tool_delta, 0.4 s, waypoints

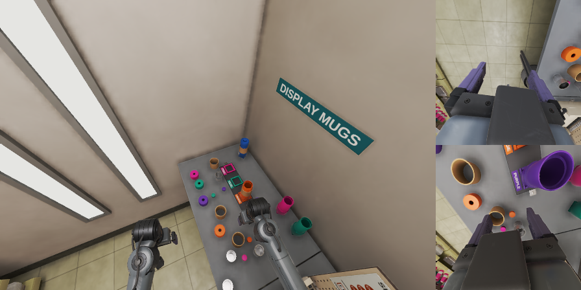R 147 819 249, -2 99 10, 97 0 25, 77. L -231 789 142, 0 100 0, 97 0 25, 94. Base. Head -15 48. Camera 1798, 0 75 67, 100 0 0

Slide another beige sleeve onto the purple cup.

R444443581503489459500
